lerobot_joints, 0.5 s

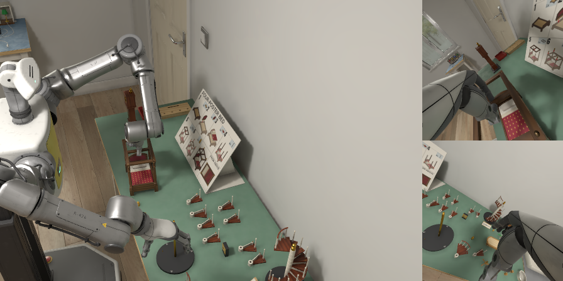R joints 14 141 -47 123 -35 13 159, 438 -476 310, 0 0 -100, 100 0 0, 104, tips 9 -10 133, 25 112 135, 7 113 135, -11 113 131. L joints 108 35 -112 114 -77 91 3, 426 140 177, 0 4 -100, 6 -100 -4, 0, tips 18 -41 122, 19 -65 123, 7 -49 67, -11 -46 61. Torso joints 692. Base. Camera 346 -1270 1376, 21 75 -63, 97 -25 3
{"right_j1.pos": 14.2, "right_j2.pos": 140.7, "right_j3.pos": -46.9, "right_j4.pos": 123.1, "right_j5.pos": -34.5, "right_j6.pos": 13.0, "right_j7.pos": 159.4, "right_grip.pos": 100, "right_thumb_x.pos": 8.8, "right_thumb_y.pos": -10.0, "right_thumb_z.pos": 133.1, "right_index_x.pos": 24.9, "right_index_y.pos": 112.2, "right_index_z.pos": 134.9, "right_middle_x.pos": 6.5, "right_middle_y.pos": 112.7, "right_middle_z.pos": 135.3, "right_ring_x.pos": -11.4, "right_ring_y.pos": 113.1, "right_ring_z.pos": 131.3, "left_j1.pos": 108.3, "left_j2.pos": 35.4, "left_j3.pos": -112.0, "left_j4.pos": 113.5, "left_j5.pos": -77.4, "left_j6.pos": 91.0, "left_j7.pos": 2.9, "left_grip.pos": 0, "left_thumb_x.pos": 18.1, "left_thumb_y.pos": -41.2, "left_thumb_z.pos": 122.1, "left_index_x.pos": 18.6, "left_index_y.pos": -64.7, "left_index_z.pos": 123.2, "left_middle_x.pos": 6.6, "left_middle_y.pos": -48.8, "left_middle_z.pos": 67.4, "left_ring_x.pos": -10.7, "left_ring_y.pos": -46.2, "left_ring_z.pos": 60.7, "t1.pos": 692.5, "forward.pos": 0.0, "left.pos": 0.0, "turn_left.pos": 0.0}

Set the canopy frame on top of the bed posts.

{"right_j1.pos": 14.2, "right_j2.pos": 140.7, "right_j3.pos": -46.9, "right_j4.pos": 123.1, "right_j5.pos": -34.5, "right_j6.pos": 13.0, "right_j7.pos": 159.4, "right_grip.pos": 100, "right_thumb_x.pos": 8.8, "right_thumb_y.pos": -9.9, "right_thumb_z.pos": 133.1, "right_index_x.pos": 24.9, "right_index_y.pos": 112.2, "right_index_z.pos": 134.9, "right_middle_x.pos": 6.5, "right_middle_y.pos": 112.7, "right_middle_z.pos": 135.4, "right_ring_x.pos": -11.4, "right_ring_y.pos": 113.1, "right_ring_z.pos": 131.4, "left_j1.pos": 107.2, "left_j2.pos": 34.6, "left_j3.pos": -112.5, "left_j4.pos": 113.1, "left_j5.pos": -78.4, "left_j6.pos": 90.3, "left_j7.pos": 3.6, "left_grip.pos": 0, "left_thumb_x.pos": 18.1, "left_thumb_y.pos": -44.7, "left_thumb_z.pos": 120.6, "left_index_x.pos": 19.1, "left_index_y.pos": -61.2, "left_index_z.pos": 121.2, "left_middle_x.pos": 6.6, "left_middle_y.pos": -48.8, "left_middle_z.pos": 67.3, "left_ring_x.pos": -10.7, "left_ring_y.pos": -45.4, "left_ring_z.pos": 61.3, "t1.pos": 692.5, "forward.pos": -0.1, "left.pos": 0.1, "turn_left.pos": 0.0}
